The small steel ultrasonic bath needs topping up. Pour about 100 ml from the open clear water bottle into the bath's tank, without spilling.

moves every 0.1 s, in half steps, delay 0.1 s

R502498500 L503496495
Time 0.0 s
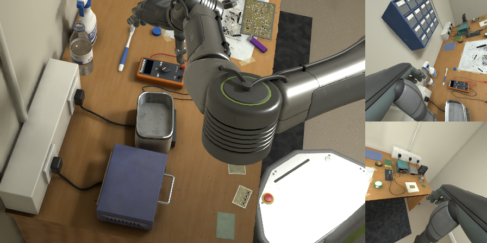C560 R695763637500600500442500582114t518487647i525624648m505625649r485625645l467623622e767744562 L517746445500600500558500418114t518513647i525376648m505376649r485375645l467377622e541662343

R502502500 L503500495e500512498
R502510500e494514501 L503510495e500520498
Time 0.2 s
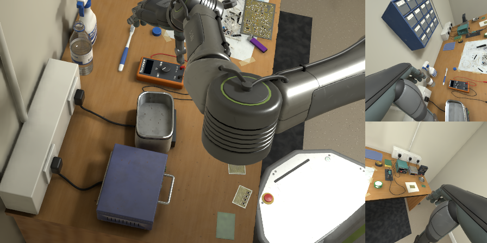C560 R695763637500600500442500582114t518487647i525624648m505625649r485625645l467623622e766744562 L517746445500600500558500418114t518513647i525376648m505376649r485375645l467377622e541662343

R501526498e496528501 L503524495e500532498
R501540498e496542501 L503538495e500548498
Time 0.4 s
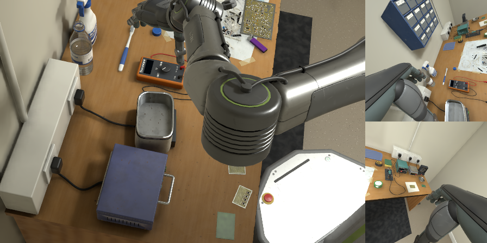C560 R695765637500600500442500582114t518487647i525624648m505625649r485625645l467623622e766744562 L517748445500600500558500418114t518513647i525376648m505376649r485375645l467377622e541663343

R501554498e496554499 L503550495e498578492
R502560500e495558497 L503558495e499604486
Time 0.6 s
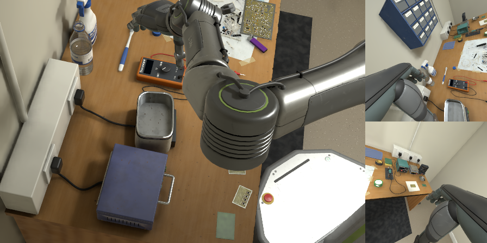C560 R695769637500600500442500582114t518487647i525624648m505625649r485625645l467623622e766748562 L517752445500600500558500418114t518513647i525376648m505376649r485375645l467377622e541666343

R502558500e495556497 L503556495e499598488
R501552498e496552499 L503552495e498582492
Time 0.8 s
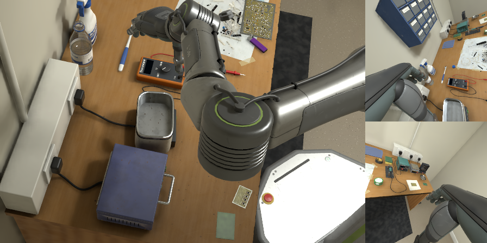C560 R695774637500600500442500582114t518487647i525624648m505625649r485625645l467623622e766753562 L517757445500600500558499418114t518513647i525376648m505376649r485375645l467377622e541674342

R503548497e496552501 L503548497e499568496
R504550499e496552501 L503546497e500562498
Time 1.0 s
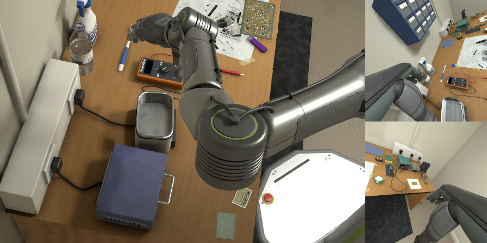C560 R695779637500600500442500582114t518487647i525624648m505625649r485625645l467623622e766757562 L517762445500600500558499418114t518513647i525376648m505376649r485375645l467377622e541681341

R504546499e497550503 L503544497e500554500
R502546500e494550501 L503544497e500552500
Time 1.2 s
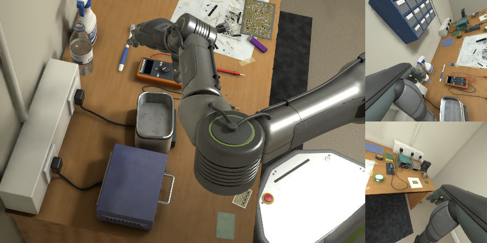C560 R695784637500600500442500582114t518487647i525624648m505625649r485625645l467623622e766762562 L517767445500600500558500418114t518513647i525376648m505376649r485375645l467377622e541686341

R501548498e494552501 L503548495e500560498
R501550498e494552501 L503548495e500562498
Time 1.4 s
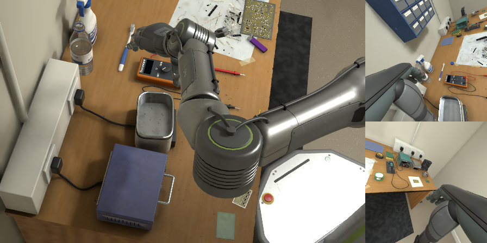C560 R695788637500600500442500582114t518487647i525624648m505625649r485625645l467623622e766766562 L517771445500600500558500418114t518513647i525376648m505376649r485375645l467377622e541690341

R501550498e496552501 L501548496e500562498
R502548500e496552501 L501546498e500560498
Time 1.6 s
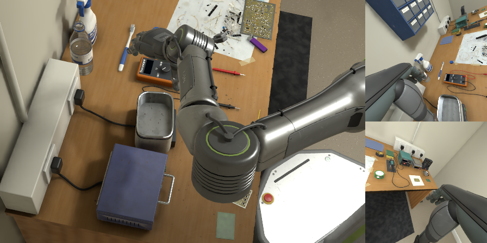C560 R695792637500600500442500582114t518487647i525624648m505625649r485625645l467623622e766771562 L517776445500600500558500418114t518513647i525376648m505376649r485375645l467377622e541694341

R502548500e496552501 L501546498e500556500
R502544500e497550503 L503542497e499544502
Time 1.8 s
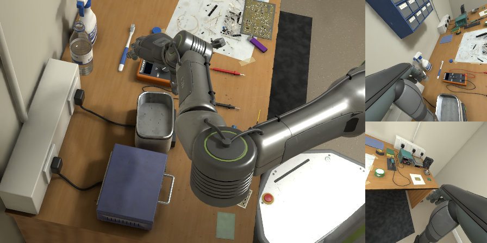C560 R695797637500600500442500582114t518487647i525624648m505625649r485625645l467623622e766775562 L517780445500600500558500418114t518513647i525376648m505376649r485375645l467377622e541699341

R502536500e497546505 L503536495e500512510
R502524500e497532505 L503522495e500502510
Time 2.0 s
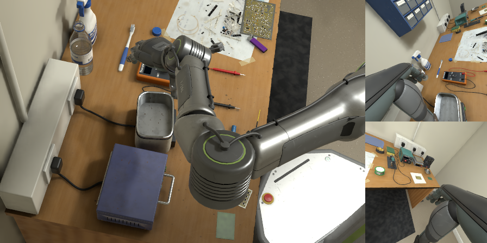C560 R695801637500600500442500582114t518487647i525624648m505625649r485625645l467623622e766780562 L517784445500600500558500418114t518513647i525376648m505376649r485375645l467377622e541703342

R502510500
hold
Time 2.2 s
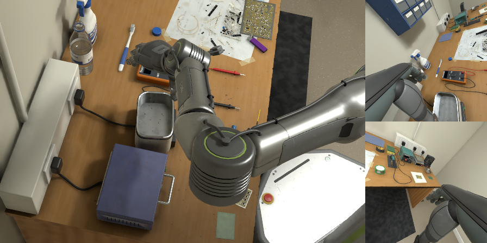C560 R695803637500600500442500582114t518487647i525624648m505625649r485625645l467623622e766783562 L517786445500600500558500418114t518513647i525376648m505376649r485375645l467377622e541702343

hold
hold
